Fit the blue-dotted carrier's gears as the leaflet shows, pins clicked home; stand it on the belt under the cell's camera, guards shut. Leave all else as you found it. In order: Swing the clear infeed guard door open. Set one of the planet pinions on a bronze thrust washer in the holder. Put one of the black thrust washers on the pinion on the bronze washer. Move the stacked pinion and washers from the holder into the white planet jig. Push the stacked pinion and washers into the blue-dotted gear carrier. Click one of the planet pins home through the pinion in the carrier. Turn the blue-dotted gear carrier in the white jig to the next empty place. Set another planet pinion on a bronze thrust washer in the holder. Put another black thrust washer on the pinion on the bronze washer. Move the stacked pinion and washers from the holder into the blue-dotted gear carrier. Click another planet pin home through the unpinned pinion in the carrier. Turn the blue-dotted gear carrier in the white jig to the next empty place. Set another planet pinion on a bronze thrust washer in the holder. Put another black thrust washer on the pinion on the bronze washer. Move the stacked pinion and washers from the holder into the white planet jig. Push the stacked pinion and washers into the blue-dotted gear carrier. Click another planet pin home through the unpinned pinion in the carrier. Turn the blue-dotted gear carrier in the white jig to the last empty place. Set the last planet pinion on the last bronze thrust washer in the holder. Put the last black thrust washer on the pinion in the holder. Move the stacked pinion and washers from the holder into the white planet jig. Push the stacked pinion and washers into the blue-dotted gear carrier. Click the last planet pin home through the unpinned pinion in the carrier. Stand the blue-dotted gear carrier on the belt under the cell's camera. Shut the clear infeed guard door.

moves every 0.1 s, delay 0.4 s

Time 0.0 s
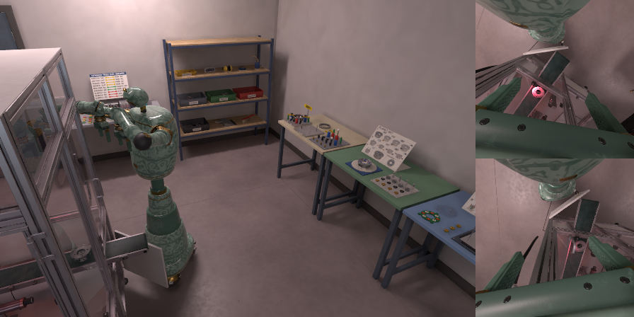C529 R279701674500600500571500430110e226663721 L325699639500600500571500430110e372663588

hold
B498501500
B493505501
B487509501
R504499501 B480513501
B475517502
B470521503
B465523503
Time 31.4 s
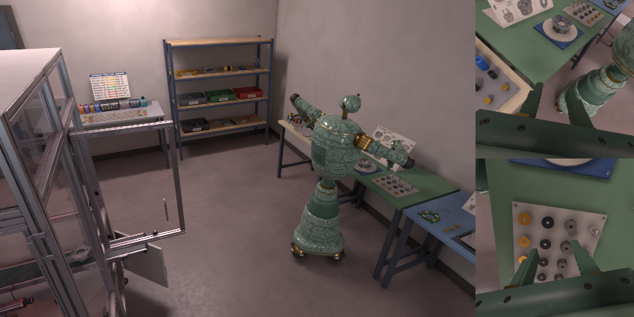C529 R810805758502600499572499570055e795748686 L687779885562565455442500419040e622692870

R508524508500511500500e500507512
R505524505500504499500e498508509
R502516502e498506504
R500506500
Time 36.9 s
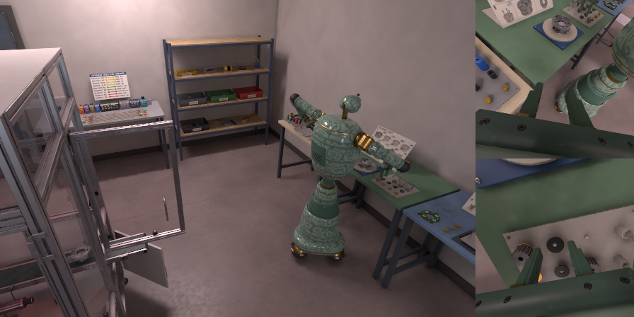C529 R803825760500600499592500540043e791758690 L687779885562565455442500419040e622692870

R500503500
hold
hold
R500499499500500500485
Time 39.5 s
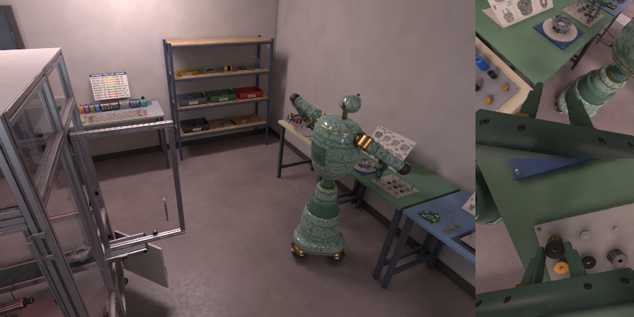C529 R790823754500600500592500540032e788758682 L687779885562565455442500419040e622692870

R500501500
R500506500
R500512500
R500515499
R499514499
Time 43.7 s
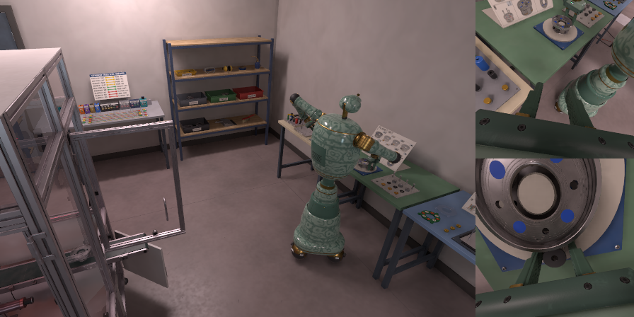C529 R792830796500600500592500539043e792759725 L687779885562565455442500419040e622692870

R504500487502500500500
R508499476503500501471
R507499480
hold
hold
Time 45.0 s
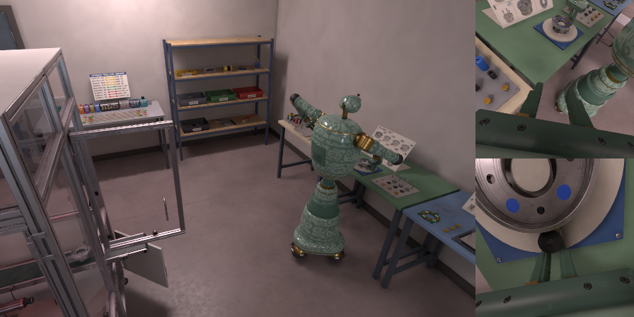C529 R794830792499600502592500539014e793760720 L687779885562565455442500419040e622692870

R498499503511500505500
R500498499513500506500
R501498499513500505500
R500497500513500505500
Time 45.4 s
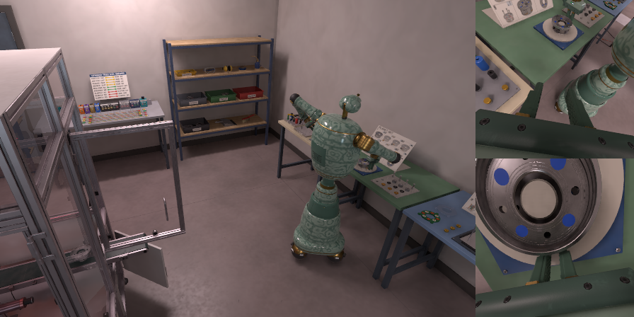C529 R791830798499600502592500539014e792760725 L687779885562565455442500419040e622692870

R500497500514500505500e492513475
R500497499514500505500
R500497498512500505500
R501498499508500503500
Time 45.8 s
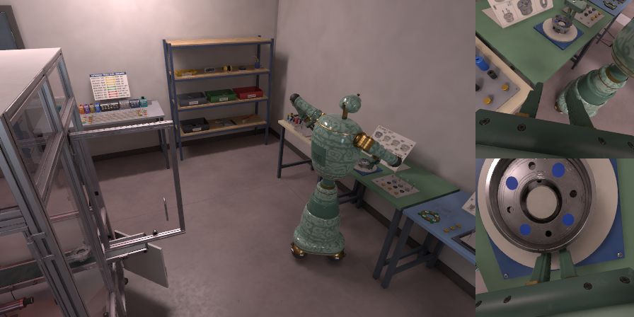C529 R791830799491598519592500539014e791764717 L687779885562565455442500419040e622692870

hold
L500500500
hold
R499500500
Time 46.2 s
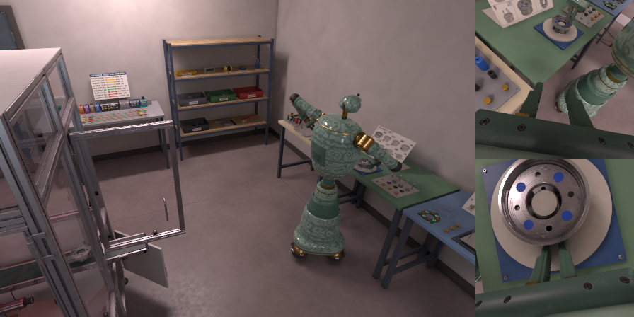C529 R791828799484591538592500539014e788769707 L687779885562565455442500419040e622692870

R499501502
R498501504
R498502505
R498502505
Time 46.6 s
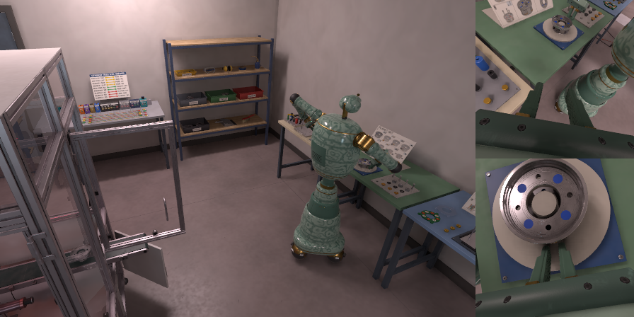C529 R791828799483590541592500539014e787769705 L687779885562565455442500419040e622692870

hold
hold
hold
R504495490
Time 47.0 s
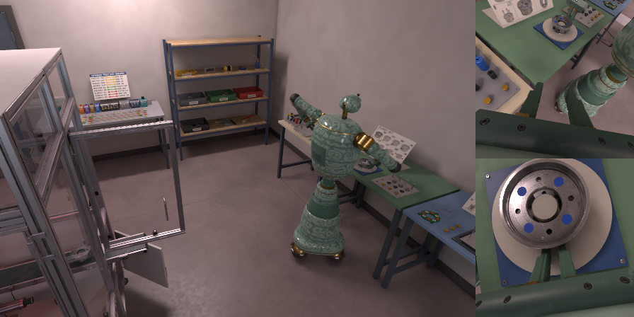C529 R790829801483590540592500539014e787770707 L687779885562565455442500419040e622692870

R508488481
R510476477
R511468478499500501503
R518470479496500499500
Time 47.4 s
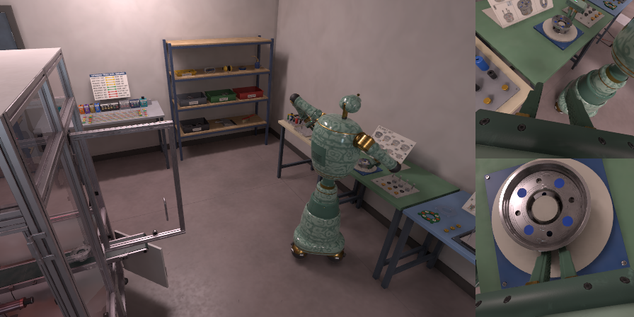C529 R790829801483590540592500539014e787770708 L687779885562565455442500419040e622692870

R526478479492500497500
R535489478488500496500
R541496478486500495505
R543499478485499494500
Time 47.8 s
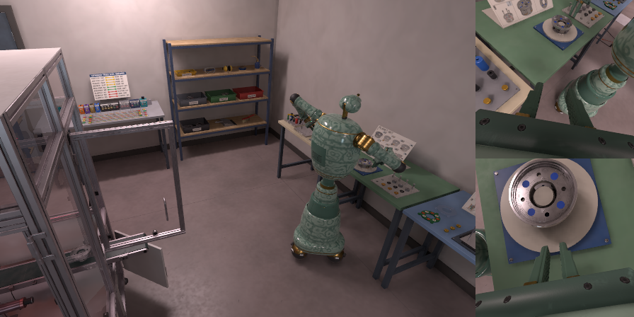C529 R795818791483590540592500539017e790764699 L687779885562565455442500419040e622692870

R543500478485499494503
R544500478485500494500
R540501480486500494500
R528506486490500495500
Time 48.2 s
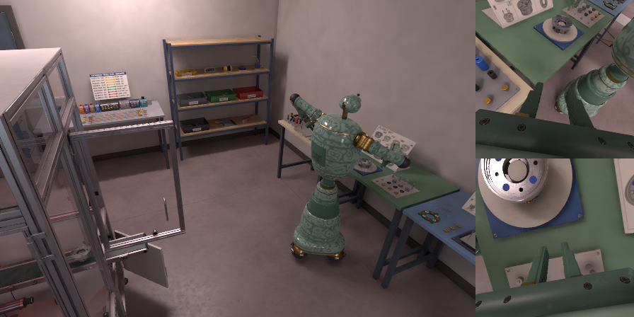C529 R811814782490597523592500539022e795754699 L687779885562565455442500419040e622692870

R514511493495500497500
R504509497
hold
hold
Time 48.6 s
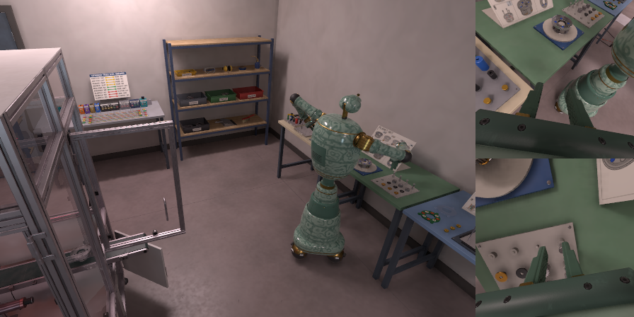C529 R827815774497600505592501540025e799747706 L687779885562565455442500419040e622692870

hold
R500504499
R501509497
R501509498
R500506499
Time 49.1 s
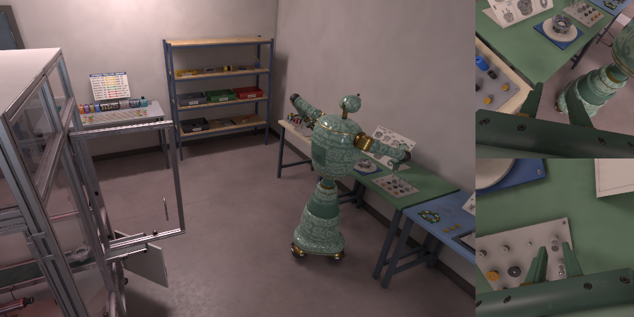C529 R831818772500600500592500540025e799747708 L687779885562565455442500419040e622692870

R499503500
hold
hold
R500500499500500500474
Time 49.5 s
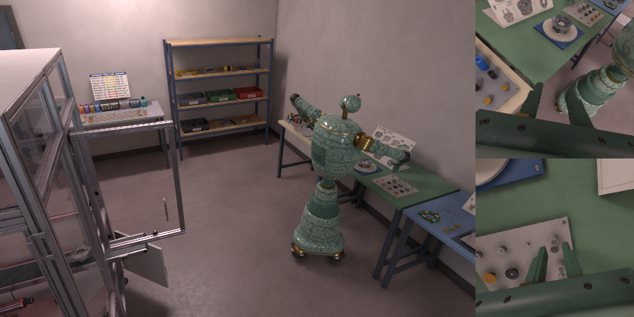C529 R831821772500600500592500540025e799748709 L687779885562565455442500419040e622692870

hold
hold
hold
R500497500
